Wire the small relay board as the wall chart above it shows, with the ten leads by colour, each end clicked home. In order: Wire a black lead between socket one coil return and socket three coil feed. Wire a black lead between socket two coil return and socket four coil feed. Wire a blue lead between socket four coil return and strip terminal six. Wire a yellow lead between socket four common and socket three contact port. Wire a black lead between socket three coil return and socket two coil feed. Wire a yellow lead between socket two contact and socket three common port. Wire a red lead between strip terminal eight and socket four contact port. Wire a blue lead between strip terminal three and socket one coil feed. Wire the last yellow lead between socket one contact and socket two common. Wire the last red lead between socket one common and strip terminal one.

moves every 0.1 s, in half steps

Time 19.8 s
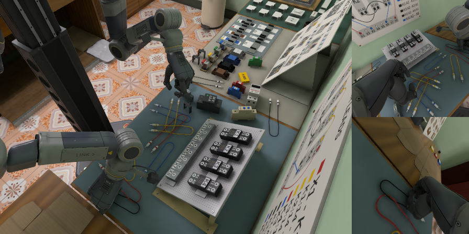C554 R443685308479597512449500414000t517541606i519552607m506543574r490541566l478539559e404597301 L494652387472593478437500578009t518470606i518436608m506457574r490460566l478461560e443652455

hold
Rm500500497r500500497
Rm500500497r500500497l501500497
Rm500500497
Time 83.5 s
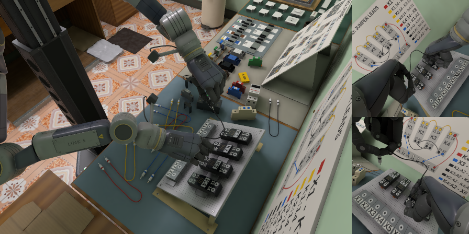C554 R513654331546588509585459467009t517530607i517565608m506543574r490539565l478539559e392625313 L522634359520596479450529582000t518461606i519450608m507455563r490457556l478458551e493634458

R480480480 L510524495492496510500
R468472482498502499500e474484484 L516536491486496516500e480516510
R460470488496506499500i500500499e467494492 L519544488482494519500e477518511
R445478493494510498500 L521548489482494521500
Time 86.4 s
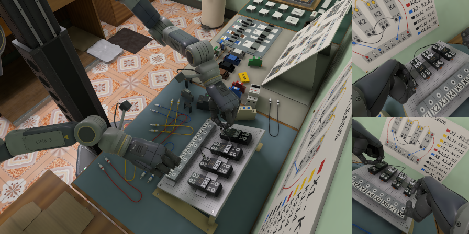C554 R492656323550586495577453458010t517529607i518565608m506543574r490540566l478539559e368635325 L532656353502593463439531573000t518461606i519450607m507455563r490457556l478458551e485640460

L497502501
L497498503
L496492505
L496488505
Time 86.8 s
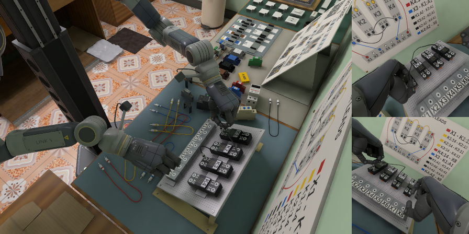C554 R492656323550586495577453458010t517529607i518565608m506543574r490540566l478539559e368635325 L531655353502593464439530574000t518461606i519450607m507455563r490457556l478458551e485640460

L496490505
L497494503
hold
hold
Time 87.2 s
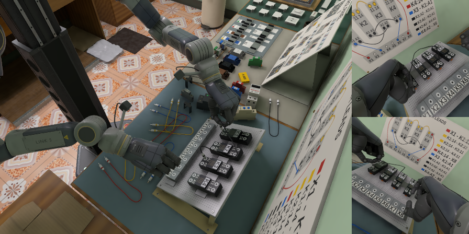C554 R492656323550586495577453458010t517529607i518565608m506543574r490540566l478539559e368635325 L531654353502593463439530573000t518461606i519450607m507455563r490457556l478458551e485640460

L499502497
L498504495
hold
hold
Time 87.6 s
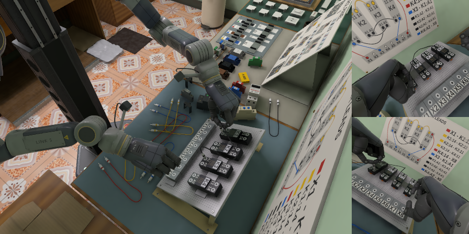C554 R492656323550586495577453458010t517529607i518565608m506543574r490540566l478539559e368635325 L531655352502593464439530574000t518461606i519450607m507455563r490457556l478458551e485640459

hold
L497500501498498495500
L496502501497498490500
L496504501498498493500
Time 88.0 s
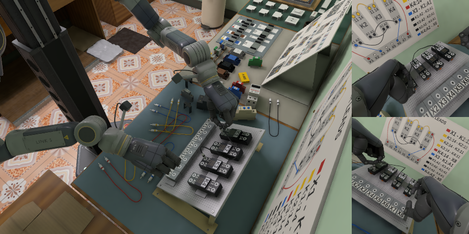C554 R492656323550586495577453458010t517529607i518565608m506543574r490540566l478539559e368635325 L531655352506592462440534573000t518461606i519450607m507455563r490457556l478458551e483641460

L500506500
L502508501
L504510501
hold
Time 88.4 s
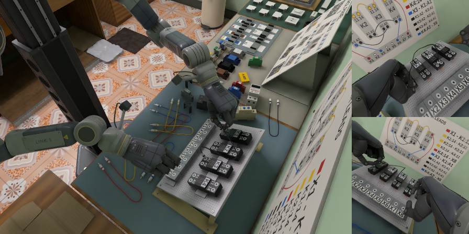C554 R492656323550586495577453458010t517529607i518565608m506543574r490540566l478539559e368635325 L531656352507592462440534572000t518461606i519450607m507455563r490457556l478458551e483641460

hold
hold
L502512501t501486492i503513491
L503516499t502483490i504515489
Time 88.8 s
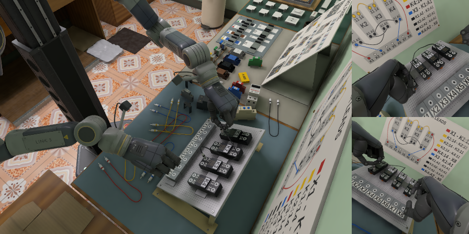C554 R492656323550586495577453458010t517529607i518565608m506543574r490540566l478539559e368635325 L532656352507592462440535572000t518461605i519450607m507455563r490457556l478458551e483641460

L504520499
L504522499
L506526500i503515490
L505530498
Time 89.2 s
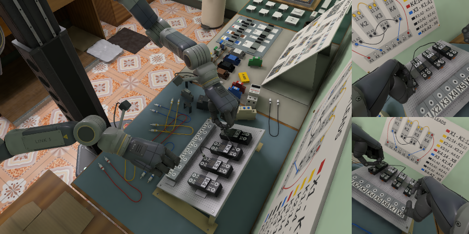C554 R491656323550586495577452458010t517529607i518565608m506543574r490540566l478539559e368635325 L532657352508592461440536572000t519460604i520450606m507455563r490457556l478458551e483641460

L505534498
L508538496e504498501
L508542496
L508546496
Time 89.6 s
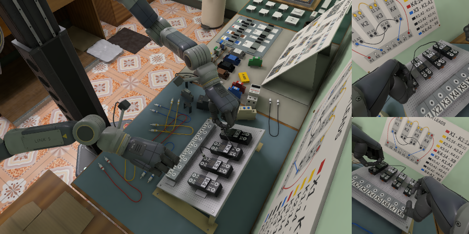C554 R491656324550586495577452458010t517529607i518565608m506543574r490540566l478539559e368635325 L533657352508591460440537571000t519461603i520450605m507455563r490457556l478458551e483641460

L510550495t501484493i503514492
L510554495
L513552494
Li503514494
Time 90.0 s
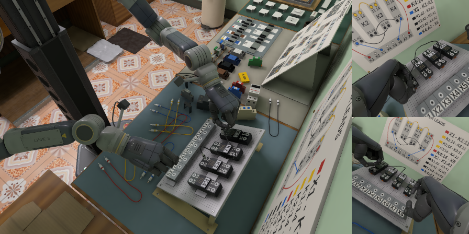C554 R491655324551586495577452458010t517529607i518565608m506543574r490540566l478539559e368635325 L533658352508591460440537571000t519461602i520450603m507455563r490457556l478458551e483641460

L509550493
L507552492
L506552494
L506552496
L506546496
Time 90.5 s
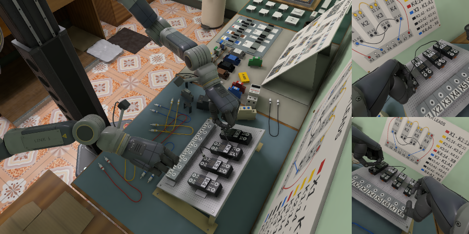C554 R491656324551586495577452458010t517529607i518565608m506543574r490540566l478539559e368635324 L533658353508591460440537571000t519461602i520450603m507455563r490457556l478458551e483641460

L504540495
L502534494t499500502i500500502m500501511r500503509l501502508
L500528494t500493499i501506499m500501508r500502507l501502506
L500520494t501488495i502511495m500500503r500501503l500501502
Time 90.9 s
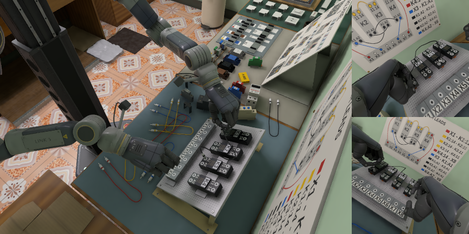C554 R491656323550586495577452458010t517529607i518565608m506543574r490540566l478539559e368635324 L533658352508592461440535572000t519461603i520450604m507457571r490459563l479460557e483641460

L498514493m500500497r500500497l500500498
Lr500500497
Lt499502502i499498503m499500506r500501505l501501504
Lt500495499i501503499m500500505r500500504l501500503
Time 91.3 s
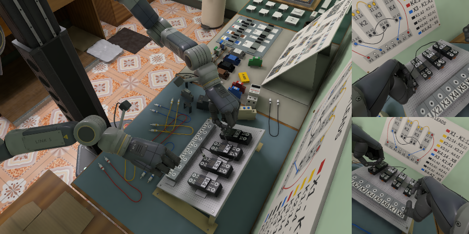C554 R492656323550586495577452458010t517529607i518565608m506543574r490540566l478539559e368635324 L533657352507592462440535572000t518462603i520450605m506457570r490460562l479461557e483641460

Lt501489496i502508496m500499501r500499501l500499501
Lt501486494i502512494m500500497r500500497l501500497
Lr500500497l501500498
Li502511494m500500497r500500497l501499498
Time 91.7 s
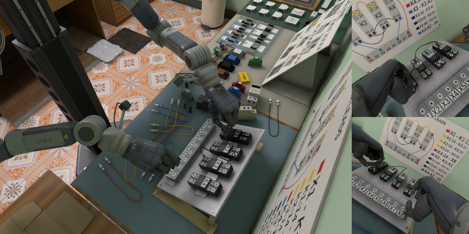C554 R492656323550586495577452458010t517529607i518565608m506543574r490540566l478539559e368635324 L533657352507592462440535572000t519461603i520450605m506457569r490460561l479461555e483641459

Lm500500497r500500497l500500498
Lm500500497l500500498
L501522498i502511494m500500497r500499497l500500498
L503526499m500500497l500499498
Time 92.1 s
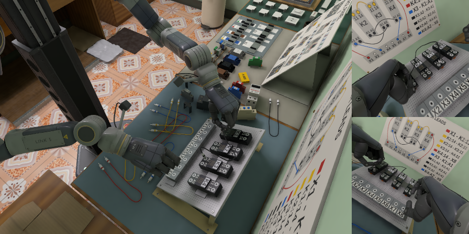C554 R491656323550586495577452458010t517529607i518565608m506543574r490540566l478539559e368635324 L533657352508592461440535572000t519461603i520450604m506456565r490459558l479460553e483641460

L504530499
L505534498m500499498r499499499l500499499
L507538498r499499499l500499499
L508542496
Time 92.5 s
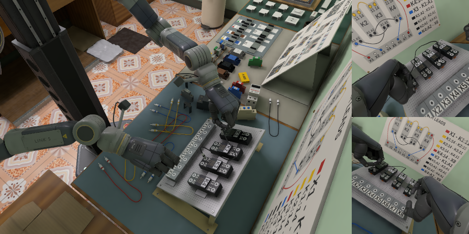C554 R491656324550586495577452458010t517529607i518565608m506543574r490540566l478539559e368635325 L533658352508592461440536572000t519461602i520450603m506455563r490458556l478459551e483641460

L508546496r500499499
L508550496
L508554495i502511496
L510556495
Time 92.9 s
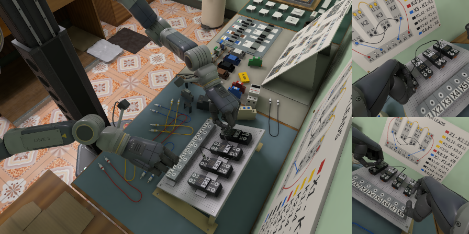C554 R491655324551586495577452458010t517529607i518565608m506543574r490540566l478539559e368635325 L533658352508591460440537571000t519461601i520450602m506455563r490457556l478458551e483641460

L512556496
L513556494
L511556493
L507556492
L506556494
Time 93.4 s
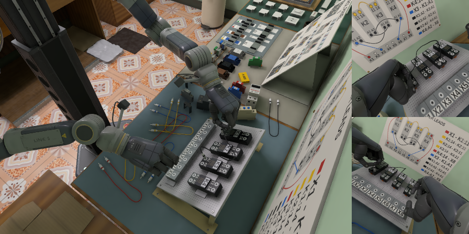C554 R491655324551586495577452458010t517529607i518565608m506543574r490540566l478539559e368635324 L533658352508591460440537571000t519461601i520450602m506455563r490457556l478458551e483641460

L505556498
L505550498
L504542495
L503534492
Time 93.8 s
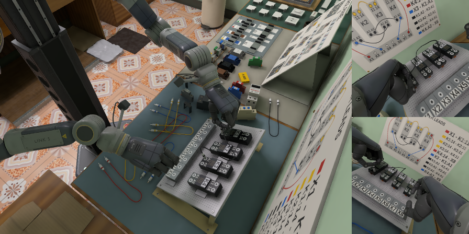C554 R491656324551586495577452458010t517529607i518565608m506543574r490540566l478539559e368635324 L533658353508591460440536571000t519461601i520450602m506455563r490457556l478458551e483641460

L502526494
L500520494
L498514493
hold
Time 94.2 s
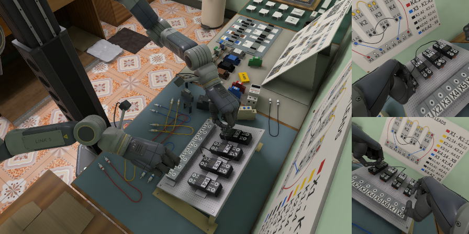C554 R492656323550586495577452458010t517529607i518565608m506543574r490540566l478539559e368635324 L533658352508592462440535572000t519461603i520451604m506455563r490457556l478458551e483641459

hold
hold
L499520497
L498522495
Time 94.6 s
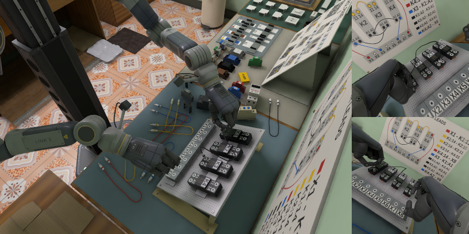C554 R492656323550586495577452458010t517529607i518565608m506543574r490540566l478539559e368635324 L533658352508592461440535572000t519460603i520451604m506455563r490457556l478458551e483641459

L499526496
L501532496
L501536496
L504540495
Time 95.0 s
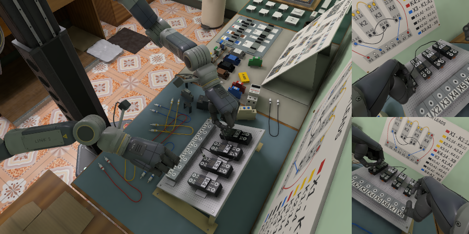C554 R491656324550586495577452458010t517529607i518565608m506543574r490540566l478539559e368635324 L532659352508592461440535572000t519460603i520451604m506455563r490457556l478458551e483641459

L505542493
L506540496
L508544495e503498499
L508548495e504498499
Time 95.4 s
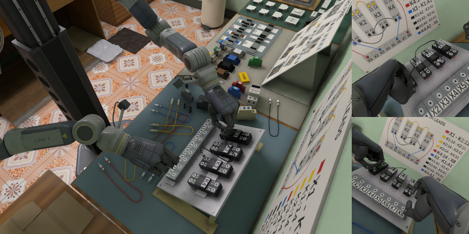C554 R491655324551586495577452458010t517529607i518565608m506543574r490540566l478539559e368635325 L532659351508591460440536572000t519461602i520451603m506455563r490457556l478458551e483641459

L511548493
hold
L509548493
L507548492
L506548494
L505548498
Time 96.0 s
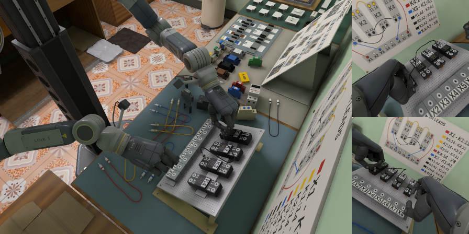C554 R491655324551586495577452458010t517529607i518565608m506543574r490540566l478539559e368635324 L532659351508591460440537571000t519461602i520451602m506455563r490457556l478458551e483641460

L505542498
L505536498
L503528499
L503522499
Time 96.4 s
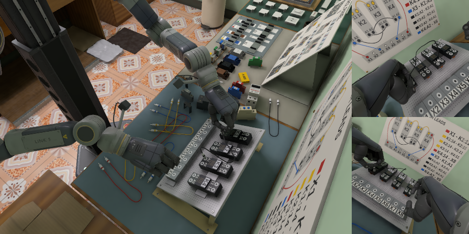C554 R491656323550586495577452458010t517529607i518565608m506543574r490540566l478539559e368635324 L532659352508592461440535572000t519461602i520450603m506455563r490457556l478458551e483641460

L501514498
L501510498
L501510498
Li502511494
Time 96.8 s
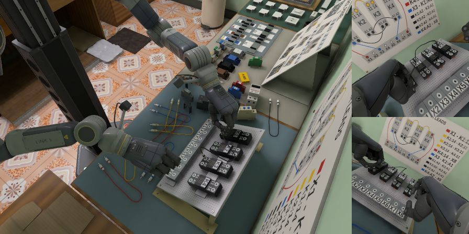C554 R492656323550586495577453458010t517529607i518565608m506543574r490540566l478539559e368635324 L532658352507592462440535572000t519461604i520451604m506455563r490457556l478458551e483641459

Lt501486493
hold
L500510500t501487494i502510495
L499502502t501489495i502509496
L497494503i501508496
Lt500494497i501503498m500500502r500501502l500501501
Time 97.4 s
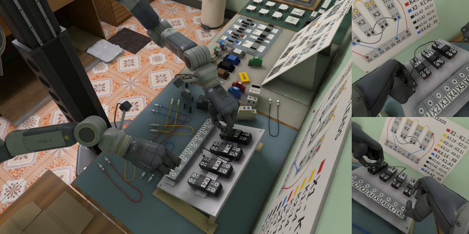C554 R492656323550586495577453458010t517529607i518565608m506543574r490540566l478539559e368635324 L532658352507593463440534572000t519461605i520451606m506455563r490457556l478458551e483641459

Lt499503501i499493501m500500504r500502507l500501503
Lt499508502i498487502m500503509r500502506l501503506
Lt499510502i497486502m500502508r500501508l501502507
Lt499510501m500500507
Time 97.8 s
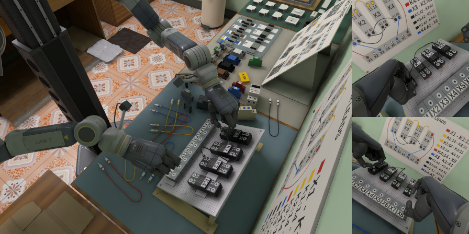C554 R492656323550586495577453458010t517529607i518565608m506543574r490540566l478539559e368635325 L532658352507592462440534572006t518468607i518438608m506458572r490459564l479461557e483641460

L499498502t500504500i499497500r500501503
Lr500500501l500500501
R502498501 L499498504i500500499
R519494500502496501500 L506488513
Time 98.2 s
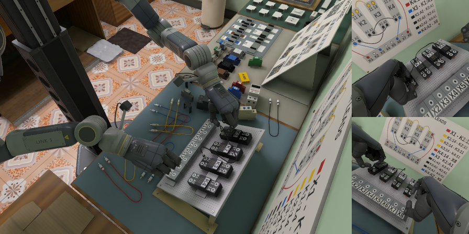C554 R493656323550586495578453458010t517529607i518565608m506543574r490540566l478539559e368635324 L532657352507592462440534572010t518471606i518436607m507456574r490460566l479461559e483641460

R541488498505490504500e548462445 L512478526i500499500
R562482499507484505500e567440426 L508470537501500496500
R570478500509482503500 L499468544505500491500
R563484503508484503500 L488476557508498484500
